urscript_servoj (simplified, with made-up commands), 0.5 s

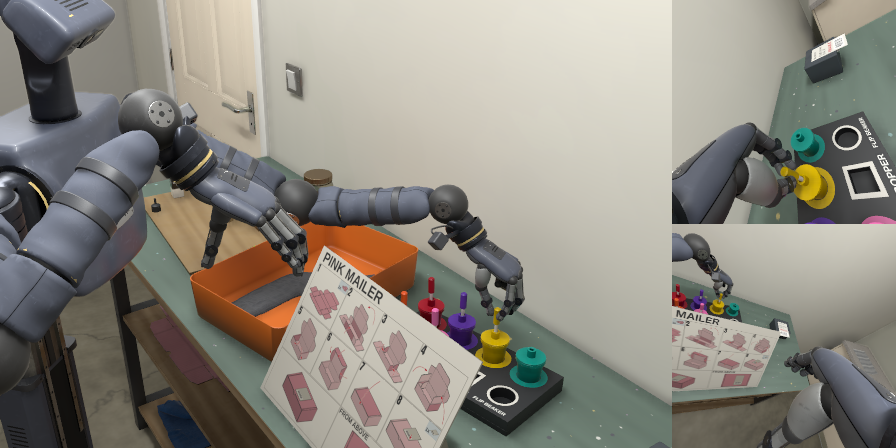R joints 89 54 -50 122 -99 100 -132, 459 -200 1321, 0 0 -100, 97 26 0, 96, tips 15 -12 123, 21 106 124, 4 106 125, -13 107 122, -28 104 102. L joints 57 13 -22 49 30 -62 -6, 763 220 1023, 4 -2 -100, -97 22 -5, 5, tips 15 -35 124, 24 -55 125, 6 -56 125, -10 -43 56, -22 -42 51. Torso joints 833. Base. Camera 792 -974 1783, -24 86 -44, 96 26 -2
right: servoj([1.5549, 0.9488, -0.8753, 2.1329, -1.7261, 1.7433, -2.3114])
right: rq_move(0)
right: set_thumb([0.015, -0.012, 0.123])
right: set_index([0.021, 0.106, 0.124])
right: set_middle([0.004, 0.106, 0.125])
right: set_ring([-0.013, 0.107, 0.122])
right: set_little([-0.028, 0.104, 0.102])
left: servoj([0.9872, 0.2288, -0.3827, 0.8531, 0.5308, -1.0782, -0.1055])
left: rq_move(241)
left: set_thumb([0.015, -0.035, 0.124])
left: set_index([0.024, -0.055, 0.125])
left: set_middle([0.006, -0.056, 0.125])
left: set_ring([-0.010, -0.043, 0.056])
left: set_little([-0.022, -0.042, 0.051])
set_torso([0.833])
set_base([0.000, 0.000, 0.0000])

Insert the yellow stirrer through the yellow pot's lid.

left: servoj([0.9865, 0.2292, -0.3830, 0.8556, 0.5301, -1.0799, -0.1040])
left: rq_move(191)
left: set_thumb([0.015, -0.027, 0.124])
left: set_index([0.024, -0.067, 0.125])
left: set_middle([0.006, -0.066, 0.125])
left: set_ring([-0.010, -0.043, 0.060])
left: set_little([-0.022, -0.042, 0.054])
set_base([0.000, 0.000, -0.0003])
